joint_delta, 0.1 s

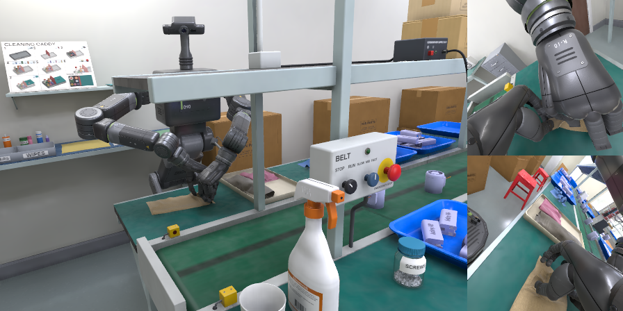R joints 70 54 -86 100 98 -44 -50, 455 -166 16, 10 2 -99, 13 99 3, 38, tips 15 20 124, 24 74 126, 6 74 126, -10 40 66, -21 39 59. L joints 76 -19 -77 20 100 -60 -56, 540 -183 21, -10 -1 -99, -9 100 0, 0, tips 16 -31 124, 23 -45 124, 7 -45 124, -10 -43 56, -22 -42 51. Torso joints 245. Base. Camera 1482 -620 461, -83 49 -27, 51 86 -5

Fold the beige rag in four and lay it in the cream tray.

R506494490500474499538501t500499500i500500500r500500500l501501500 L500498501497500499499500t501483495i498506498m498506496r500500500l500500500 B500500500
